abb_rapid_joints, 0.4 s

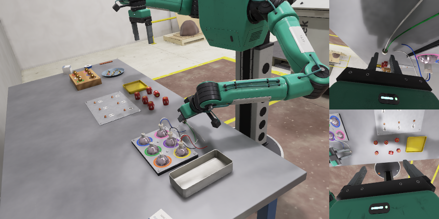R joints 107 20 -89 90 -74 97 -109, 577 -28 309, 0 0 -100, 0 -100 0, 110. L joints 41 50 -44 91 102 -75 112, 592 242 32, -2 -71 -70, 100 -3 0, 34. Torso joints 645. Camera 1097 952 537, -45 -76 -47, -82 56 -13
T_ROB_R: MoveAbsJ [107.4,20.2,-89.0,90.1,-73.7,96.9,-108.9], vmax, fine, tool0;
T_ROB_R: g_MoveTo 110.0;
T_ROB_L: MoveAbsJ [40.7,49.6,-43.6,91.2,101.9,-75.1,112.2], vmax, fine, tool0;
T_ROB_L: g_MoveTo 34.0;
Set_torso [645.0];

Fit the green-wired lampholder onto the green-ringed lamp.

T_ROB_L: MoveAbsJ [39.5,48.9,-43.8,89.8,101.7,-74.3,110.1], vmax, fine, tool0;
